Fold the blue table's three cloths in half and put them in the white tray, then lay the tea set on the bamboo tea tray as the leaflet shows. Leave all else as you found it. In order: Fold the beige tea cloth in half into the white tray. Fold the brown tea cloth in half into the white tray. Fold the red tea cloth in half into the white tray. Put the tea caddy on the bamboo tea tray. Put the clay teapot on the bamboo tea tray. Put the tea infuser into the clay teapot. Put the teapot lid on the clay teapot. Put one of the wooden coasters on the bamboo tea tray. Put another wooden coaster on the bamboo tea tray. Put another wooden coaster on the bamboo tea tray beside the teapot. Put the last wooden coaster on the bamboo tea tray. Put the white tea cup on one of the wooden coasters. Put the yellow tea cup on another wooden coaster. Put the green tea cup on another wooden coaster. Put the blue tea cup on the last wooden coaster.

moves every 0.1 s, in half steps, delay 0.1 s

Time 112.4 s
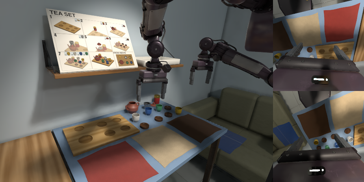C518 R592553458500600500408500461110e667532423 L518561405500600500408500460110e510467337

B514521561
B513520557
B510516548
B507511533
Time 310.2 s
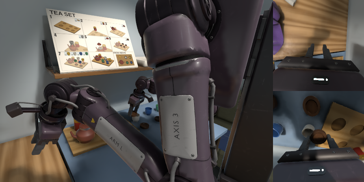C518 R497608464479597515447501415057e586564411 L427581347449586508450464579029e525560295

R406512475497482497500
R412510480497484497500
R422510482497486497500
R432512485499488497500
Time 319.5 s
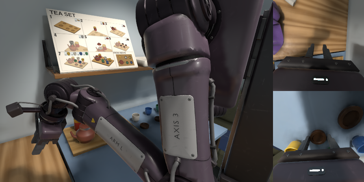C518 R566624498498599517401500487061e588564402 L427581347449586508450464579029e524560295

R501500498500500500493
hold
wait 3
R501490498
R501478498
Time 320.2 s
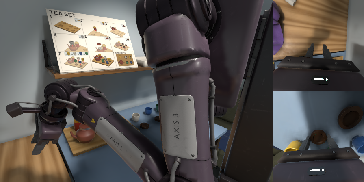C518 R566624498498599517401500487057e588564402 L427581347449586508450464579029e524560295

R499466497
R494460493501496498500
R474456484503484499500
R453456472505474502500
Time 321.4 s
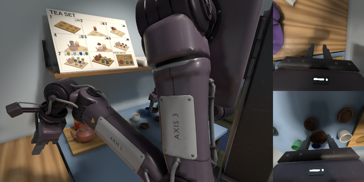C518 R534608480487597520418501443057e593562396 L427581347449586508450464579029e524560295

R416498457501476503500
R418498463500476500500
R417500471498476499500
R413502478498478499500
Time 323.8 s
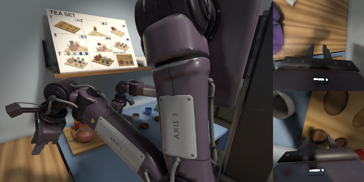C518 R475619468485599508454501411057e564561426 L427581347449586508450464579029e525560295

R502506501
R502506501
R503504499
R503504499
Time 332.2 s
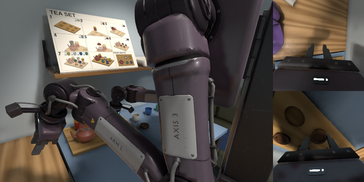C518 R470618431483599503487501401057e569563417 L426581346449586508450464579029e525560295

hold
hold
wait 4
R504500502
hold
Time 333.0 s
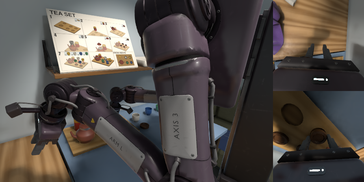C518 R470619431483599503487501401057e567563417 L427581346449586508450464579029e525560295

R502498501
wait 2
R502500501
R502502501
R502504501
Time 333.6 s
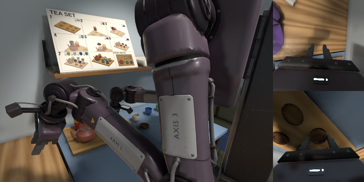C518 R470619431483599503487501401057e567563417 L427581346449586508450464579029e525560295

R502504501
R502506501
R503506499
R503504499
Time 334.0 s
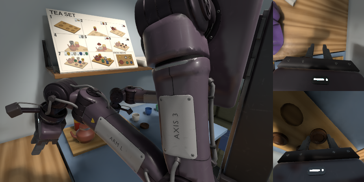C518 R470620431483599503487501401057e567563418 L427581346449586508450464579029e525560295

R503504499
R502504501
R502504501
hold
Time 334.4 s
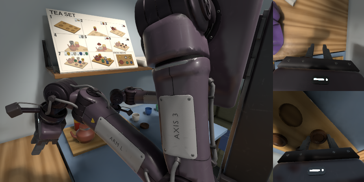C518 R470622431483599503487501401057e567563418 L427581346449586508450464579029e525560295

hold
R503500499500498500511
hold
hold
hold
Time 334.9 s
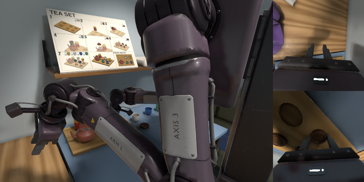C518 R469622431483599503487501401062e567563418 L427581346449586508450464579029e525560295

R503502499
hold
hold
hold
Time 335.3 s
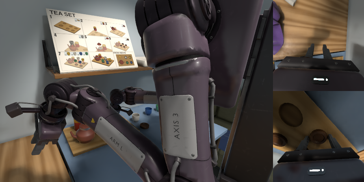C518 R470622431483599502488500401068e567563418 L427581346449586508450464579029e525560295

R503492499
R503482499
R504474500502502501500
R515470505502506501500
R545474516499512502500
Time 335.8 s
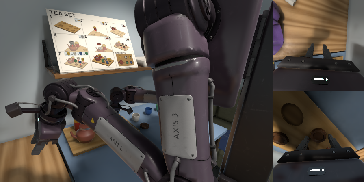C518 R470619431483599503487501401068e568563417 L426581346449586508450464579029e525560295

R574480530498518504500
R588488538501524503500
R589496541500528500500
R588500542498532499500
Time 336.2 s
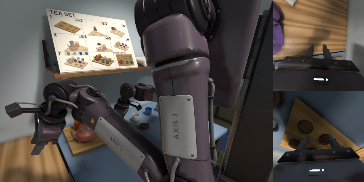C518 R484614437482598505474500403068e581564413 L427581346449586508450464579029e525560295

R590502548501536498500
R589504550501536498500
R586504548499536497500
R572504539499532497500
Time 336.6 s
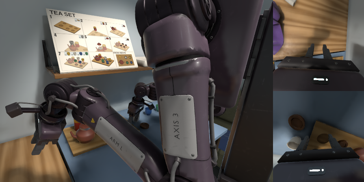C518 R503614447484598509450500414068e595563408 L427581346449586508450464579029e525560295

R559508534501526498500
R547520528500520500500
R536532523500514500500
R520532514501508498500e512498517
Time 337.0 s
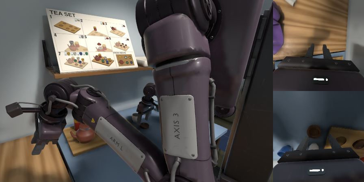C518 R517617455487599512433500426068e601562403 L427581347449586508450464579029e525560295

R507528503e510500522
R502520501e505500513
R501512498e501500507
R501504498e500500504
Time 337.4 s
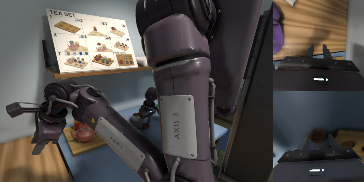C518 R519624457489599512430501428068e603561406 L427581347449586508450464579029e525560295

Re499502502
hold
hold
R500498500499500502493
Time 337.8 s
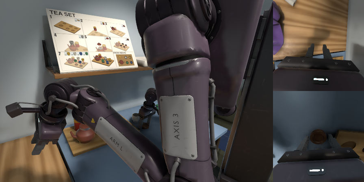C518 R519624457489599512430501428068e604561406 L427581347449586508450464579029e525560295

hold
hold
hold
R503500499500500500493
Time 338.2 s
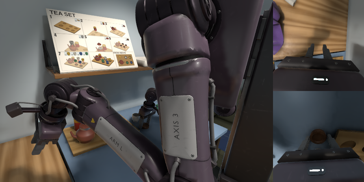C518 R519624457488599512430500428061e603561406 L427581347449586508450464579029e524560295

hold
R503500499500500500493
hold
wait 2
R503490499
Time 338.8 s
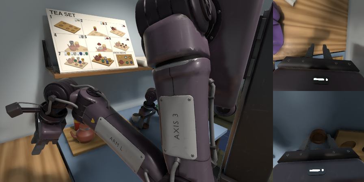C518 R519624457488599512430500428057e603561406 L427581347449586508450464579029e524560295

R503480499
R499470497
R491466496501496498500
R466466487501488498500
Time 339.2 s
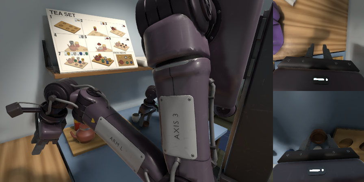C518 R519619456488599512431500428057e602561404 L427581347449586508450464579029e524560295

R444474479500480500500
R431486473499474502500
R427496471499474502500
R431500473500476500500
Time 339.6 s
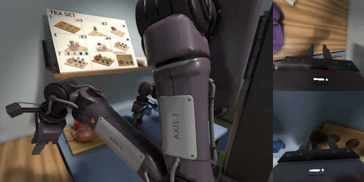C518 R506615452486599510443500418057e595563407 L427581347449586508450464579029e524560295

R438502476500478500500
R452508480499484502500
R464514483499488502500
R476514489501492503500
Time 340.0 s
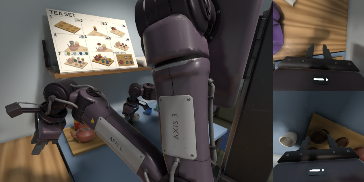C518 R493617447485599508456500410057e586564412 L426581347449586508450464579029e525560295

R487510494502494501500
R496506498500498500500
hold
hold
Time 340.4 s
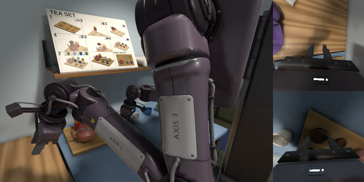C518 R490619446485599508459501409057e584564415 L427581347449586508450464579029e525560295

hold
R501500498
R501502498
R500504500
R502506501
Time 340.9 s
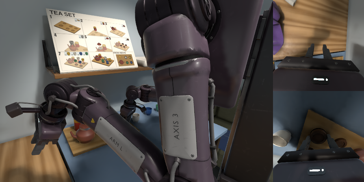C518 R490620445485599508459501409057e584564415 L427581346449586508450464579029e525560295

R502508501
R503508499
R503506499
hold
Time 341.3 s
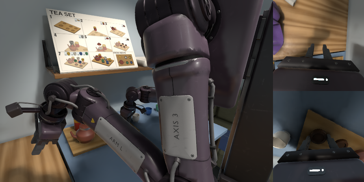C518 R490621446485599508459501409057e584564416 L427581347449586508450464579029e525560295

hold
R501500498500500500511
hold
hold
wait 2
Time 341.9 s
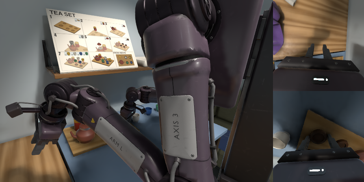C518 R490622446485599508459501409068e584564416 L427581347449586508450464579029e525560295

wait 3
R502492501
R502484501
R502476501
R509470504502504501500
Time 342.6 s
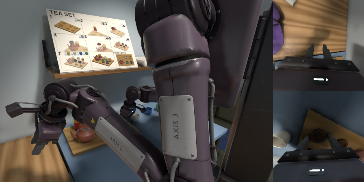C518 R490620446485599507459500409068e584564415 L427581347449586508450464579029e525560295

R529466518506512507500
R551468532507520514503
R560478543508522517500
R560490552510520518500
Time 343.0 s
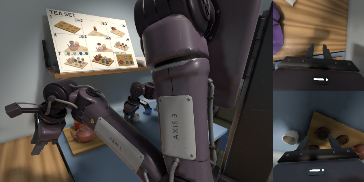C518 R496613449480597512451501413068e591564413 L426581346449586508450464579029e525560295

R557498563510518516500
R548504568509514513504e549486507
R529508562508512510500e530490516
R511512549507508508500
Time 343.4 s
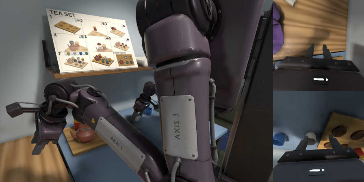C518 R508612463471593522439500421072e605561413 L427581347449586508450464579029e525560295

R492518538505506504500
R480520530503504503500
R480520520
R488520512502500501497
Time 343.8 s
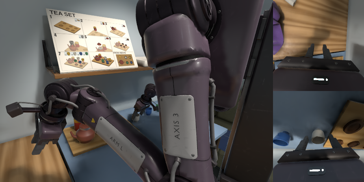C518 R507616472468591527435500424072e604561417 L427581347449586508450464579029e524560295

R496514505
R499508502
hold
R501500498
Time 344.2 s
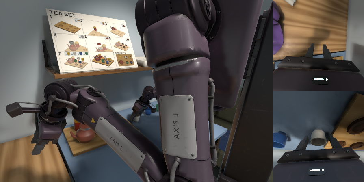C518 R505620474468591528435501424072e603561420 L427581347449586508450464579029e525560295

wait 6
R501498498
hold
hold
R501500498500500500495
hold
R501498498500500500495
hold
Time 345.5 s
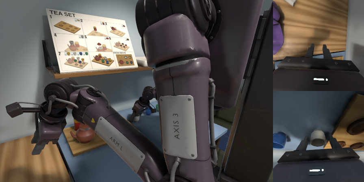C518 R505620474468591528435501424069e603561420 L427581347449586508450464579029e525560295

hold
R500498500500500500495
hold
R503500499500500500495
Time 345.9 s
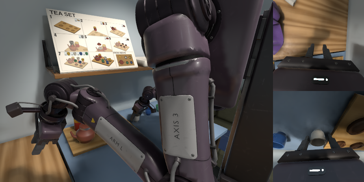C518 R505620474468591528435501424064e603561420 L427581347449586508450464579029e525560295

R503500499500500500495
hold
R500498500499500502495
hold
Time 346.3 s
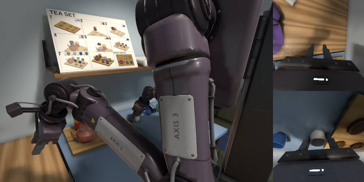C518 R505620474468591528435501424059e603561420 L427581347449586508450464579029e525560295

hold
R503500499500500500495
hold
R503500499500500500495
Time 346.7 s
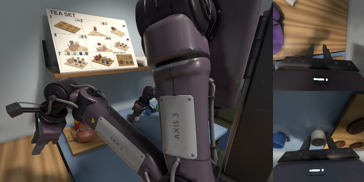C518 R504620474468591527435500424052e603561420 L427581347449586508450464579029e525560295

hold
R503498499501500498495
hold
R502500501500500500504
hold
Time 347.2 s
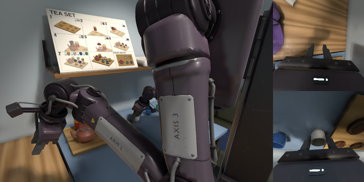C518 R505620474469591527435501424051e603561420 L427581347449586508450464579029e525560295

hold
R501490498
R501480498
R501470498
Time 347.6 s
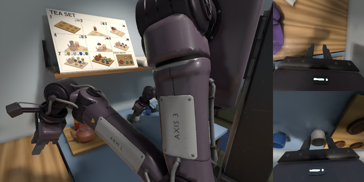C518 R505619474468591527435500424051e603561419 L427581347449586508450464579029e525560295

R497464497
R477462487500494500500
R455464479500490500500
R437476474500486500500
